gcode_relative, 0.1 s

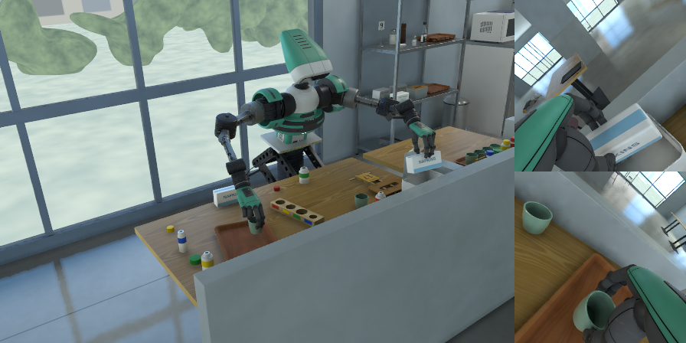R 599 -625 72, 7 -1 -100, 99 -13 7, 46, tips 15 15 124, 23 76 125, 6 76 125, -11 42 56, -22 42 51. L 739 120 194, 24 -4 -97, -96 16 -24, 38, tips 15 -20 124, 24 -73 125, 6 -73 125, -10 -43 56, -22 -42 51. Base. Camera 1889 -1399 913, -78 48 -39, 54 84 -6

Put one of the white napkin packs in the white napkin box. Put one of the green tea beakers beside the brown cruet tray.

T1 G91 G1 X0.0 Y0.0 Z0.0 A0.0 B0.0 C0.0 S30.9
T2 G91 G1 X7.6 Y1.6 Z-3.7 A-0.1 B-0.3 C2.6 S22.8
